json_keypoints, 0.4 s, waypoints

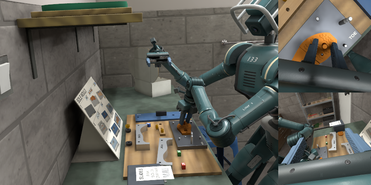R 477 -152 333, 1 99 -15, 100 -1 0, 89. L 370 -82 58, 17 -30 -94, -87 -50 0, 29. Base. Camera 600 1147 547, -1 -97 -26, -100 3 -5
{"right": {"points": [476.1, -271.0, 350.8, 422.6, -151.9, 332.5, 531.9, -152.9, 332.8]}, "left": {"points": [349.6, -46.2, 171.1, 348.7, -94.5, 58.5, 391.4, -69.9, 58.3]}, "base": [0.0, 0.0, 0.000]}

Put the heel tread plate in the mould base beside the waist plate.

{"right": {"points": [475.2, -248.4, 334.5, 457.6, -135.8, 289.0, 507.8, -142.9, 281.0]}, "left": {"points": [363.1, -30.4, 192.7, 353.0, -85.8, 80.1, 412.5, -38.1, 77.1]}, "base": [-0.3, -0.1, 0.000]}
